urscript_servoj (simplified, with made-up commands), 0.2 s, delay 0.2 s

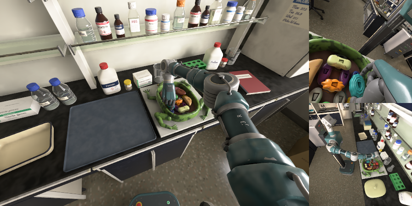R joints 82 16 -102 41 112 -107 -152, 579 -142 60, 2 -1 -100, -100 5 -2, 36, tips 15 11 124, 15 81 125, 6 44 66, -10 42 58, -22 41 53. Torso joints 689. Base. Head -5 49. Camera 132 -9 607, 65 -5 -76, -8 -100 0
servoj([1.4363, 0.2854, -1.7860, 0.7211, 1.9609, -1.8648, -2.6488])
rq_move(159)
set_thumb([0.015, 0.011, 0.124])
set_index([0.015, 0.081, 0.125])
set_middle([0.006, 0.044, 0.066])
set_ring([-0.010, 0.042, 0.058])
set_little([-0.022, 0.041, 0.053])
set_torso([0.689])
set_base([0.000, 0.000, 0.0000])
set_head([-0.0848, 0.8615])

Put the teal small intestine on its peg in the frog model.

servoj([1.4271, 0.2790, -1.7854, 0.7067, 1.9546, -1.8600, -2.6580])
rq_move(198)
set_thumb([0.016, 0.017, 0.124])
set_index([0.016, 0.075, 0.125])
set_middle([0.006, 0.044, 0.065])
set_ring([-0.010, 0.041, 0.059])
set_little([-0.021, 0.040, 0.053])
set_base([0.000, 0.000, 0.0001])
